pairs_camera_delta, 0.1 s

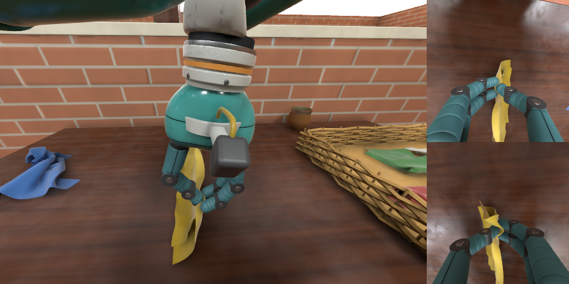R -32 -3 359, -12 87 47, 99 6 14, 0, tips 0 -6 143, 12 7 146, -12 7 146. L -17 76 199, -13 87 47, -99 -7 -14, 0, tips 0 5 143, 12 -7 145, -12 -7 145. Base. Head 0 29. Camera 259, 0 -88 -48

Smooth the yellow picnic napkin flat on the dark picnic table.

R: position x=+18 y=+9 z=+7 rotation rx=-0.5 ry=-1.4 rz=+2.6 thumb thumb_x=+0 thumb_y=+8 thumb_z=-4 index index_x=+0 index_y=-8 index_z=-3 middle middle_x=+0 middle_y=-6 middle_z=-3 | L: position x=+19 y=+9 z=+7 rotation rx=-0.5 ry=-1.2 rz=+2.2 thumb thumb_x=+0 thumb_y=-6 thumb_z=-3 index index_x=+0 index_y=+6 index_z=-2 middle middle_x=+0 middle_y=+5 middle_z=-3 | base forward=+0 left=+0 turn_left=+0.0
